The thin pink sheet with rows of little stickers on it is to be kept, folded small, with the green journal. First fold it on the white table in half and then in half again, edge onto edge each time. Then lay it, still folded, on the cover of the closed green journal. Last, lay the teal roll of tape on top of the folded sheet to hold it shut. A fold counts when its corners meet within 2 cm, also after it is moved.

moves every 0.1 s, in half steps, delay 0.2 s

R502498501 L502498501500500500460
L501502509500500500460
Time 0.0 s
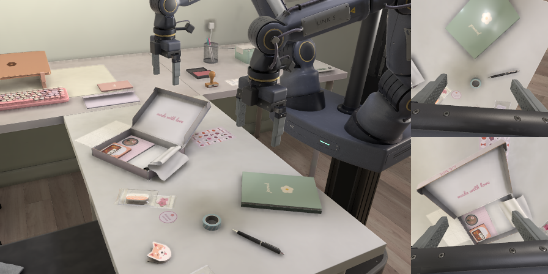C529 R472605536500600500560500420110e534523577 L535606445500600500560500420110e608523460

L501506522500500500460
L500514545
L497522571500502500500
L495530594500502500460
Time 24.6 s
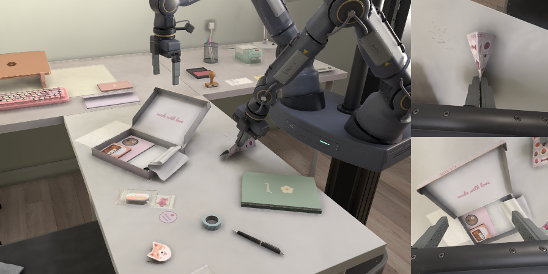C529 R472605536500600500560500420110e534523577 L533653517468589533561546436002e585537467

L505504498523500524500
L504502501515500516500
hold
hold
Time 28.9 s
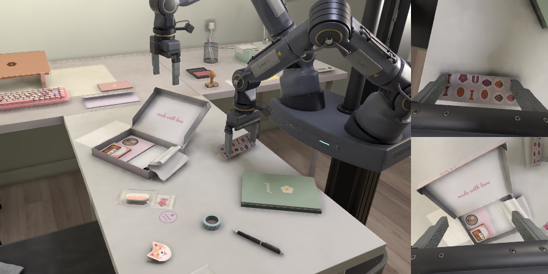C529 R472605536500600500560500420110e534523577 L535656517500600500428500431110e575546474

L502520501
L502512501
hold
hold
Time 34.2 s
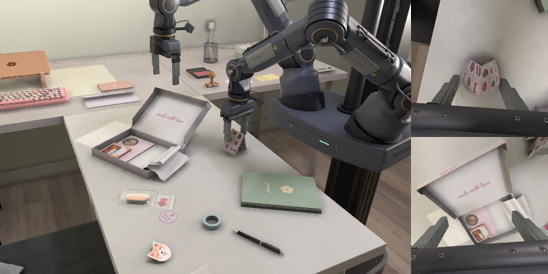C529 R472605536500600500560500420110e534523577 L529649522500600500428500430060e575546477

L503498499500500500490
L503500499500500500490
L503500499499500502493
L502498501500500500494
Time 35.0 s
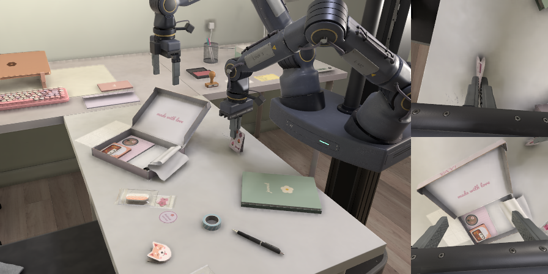C529 R472605536500600500560500420110e534523577 L529649522500600500428500430003e575546477

L501498498510500491500
L500498496520500482500
L498498495527500474500
L498500495531500469500
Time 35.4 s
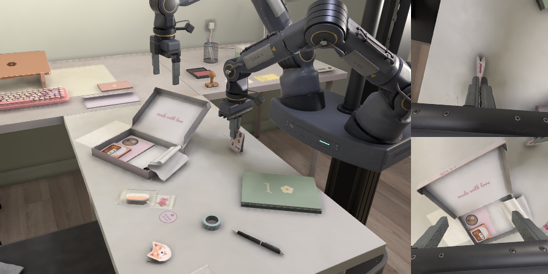C529 R472605536500600500560500420110e534523577 L529649522505600504428507431002e574549473

L498504495535500464500
L500506496537500463500
L500510496537500463500
L499510497534500466500
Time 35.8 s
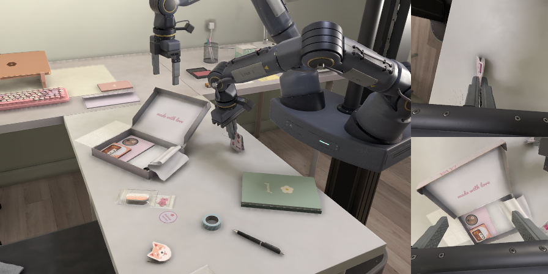C529 R472605536500600500560500420110e534523577 L528649521528593526434538436002e570564465

L499510497530500471540
L501508498523500479540
L503504499516500487540
L502500501507500494540
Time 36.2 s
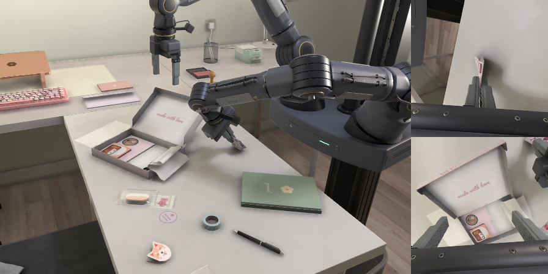C529 R471605536500600500560500420110e534523577 L527651520548575546446566448002e566580464

L502498501501500498540
L504500501500500500540
L503500499500500500534
hold
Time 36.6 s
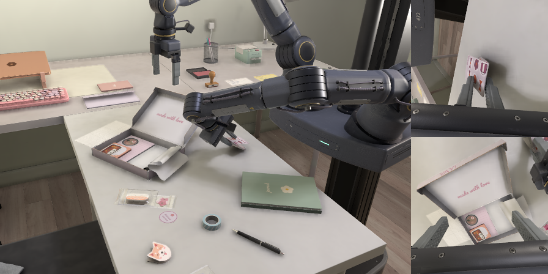C529 R472605536500600500560500420110e534523577 L527652521551571549449571451033e565582464

hold
hold
hold
hold
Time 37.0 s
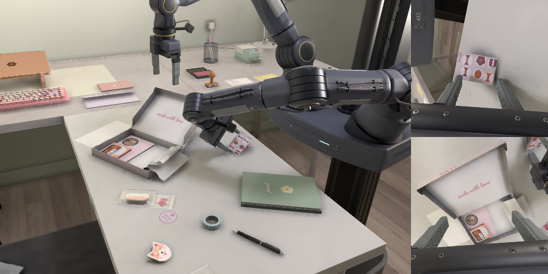C529 R472605536500600500560500420110e534523577 L527652520551571549449571451060e565582464

hold
L495496492
L487492484
L484488481493500506500
L487484484486500514500
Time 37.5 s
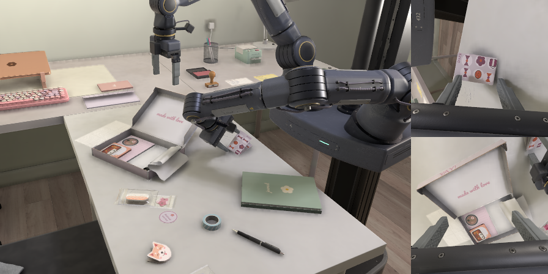C529 R472605536500600500560500420110e534523577 L526651519551571549449571451060e565583465

L493478491475500527500e515438488
L501476498463500537500e526410488
L507476505456500543500e531392503
L510476508456500543464e532390523
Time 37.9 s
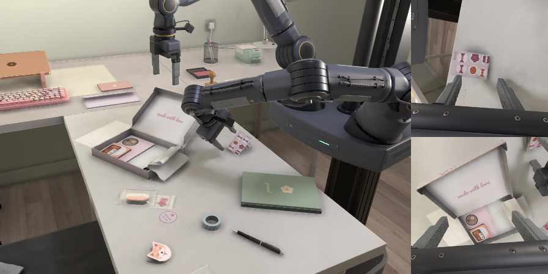C529 R471605536500600500560500420110e534523577 L523648517541583539441556443060e568571463

L514480509459500542500
L515484512464500540500
L515488512472500530500
L510492508482500519500
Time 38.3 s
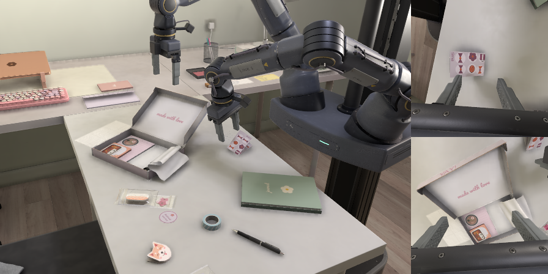C529 R472605536500600500560500420110e534523577 L525644519512599511429517431060e575549470

L506496502
L503498499497500503500
L503498499
hold
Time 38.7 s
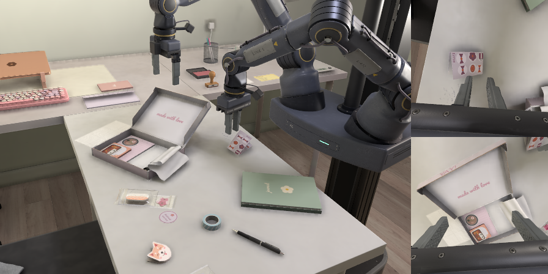C529 R472605536500600500560500420110e534523577 L527643520500600501428500430024e577544474

L504500500
L510508497500498500500
L516518497500494500500
L526530499500490500500
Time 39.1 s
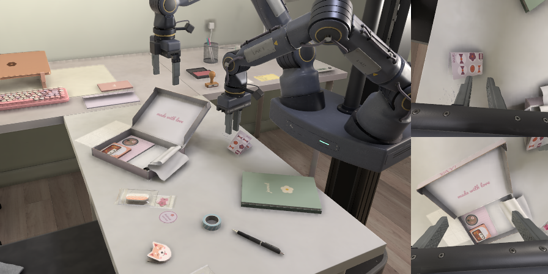C529 R472605536500600500560500420110e534523577 L527643520500600500428500430024e577544475

L531538503500490500500
L529540509
L520538514
L514536514
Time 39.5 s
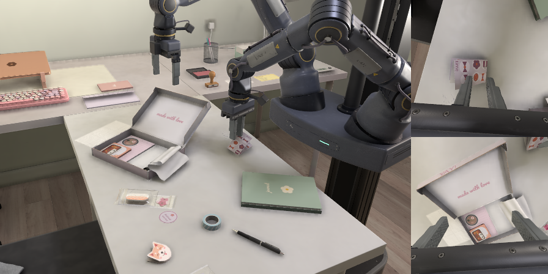C529 R472605536500600500560500420110e534523577 L532650520500600500433500426024e576545476

L510534508
L507528505
L505522504
L504510501
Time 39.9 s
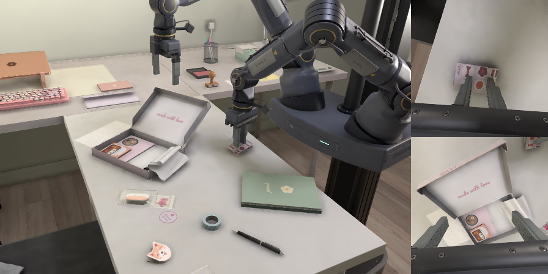C529 R472605536500600500560500420110e534523577 L534657522500600500433500426024e573548478

hold
L503500499
hold
hold
hold
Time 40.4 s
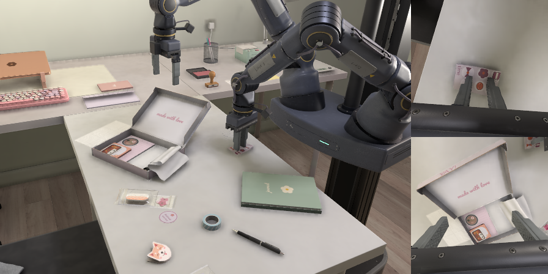C529 R472605536500600500560500420110e534523577 L534660523500600500433500426024e573548479

L501484498
L500466496
L493444489
L490432488500500500540
L495438492500500500540
